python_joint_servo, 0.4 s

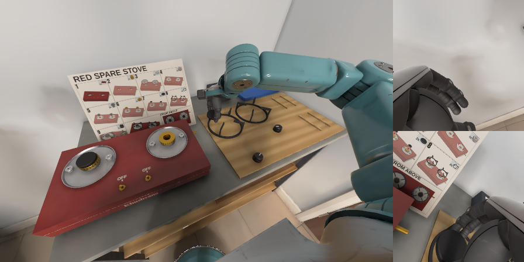R joints 106 57 -84 127 61 -92 82, 507 -238 976, 0 0 -100, 97 -25 0, 47, tips 15 15 124, 24 77 125, 6 78 125. L joints 111 81 -84 92 74 -72 31, 544 522 1007, 0 0 -100, -95 -31 0, 22, tips 15 -28 124, 23 -65 125, 7 -65 125. Torso joints 221. Base. Head -23 46. Camera 180 -31 1276, 64 -27 -72, -39 -92 0
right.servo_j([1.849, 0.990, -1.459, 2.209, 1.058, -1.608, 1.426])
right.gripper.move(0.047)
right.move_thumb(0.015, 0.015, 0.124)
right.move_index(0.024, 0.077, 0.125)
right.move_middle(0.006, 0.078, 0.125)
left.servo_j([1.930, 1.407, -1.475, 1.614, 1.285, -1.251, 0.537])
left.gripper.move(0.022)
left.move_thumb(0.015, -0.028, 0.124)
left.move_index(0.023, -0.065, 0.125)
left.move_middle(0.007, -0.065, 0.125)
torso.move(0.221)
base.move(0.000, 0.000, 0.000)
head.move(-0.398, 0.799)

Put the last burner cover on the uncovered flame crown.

right.servo_j([1.848, 0.636, -1.484, 2.120, 1.039, -1.737, 1.654])
right.gripper.move(0.032)
right.move_thumb(0.015, 0.029, 0.122)
right.move_index(0.023, 0.071, 0.125)
right.move_middle(0.007, 0.070, 0.123)
left.servo_j([1.927, 1.408, -1.476, 1.614, 1.286, -1.247, 0.537])
left.move_index(0.023, -0.066, 0.125)
torso.move(0.222)
head.move(-0.396, 0.800)
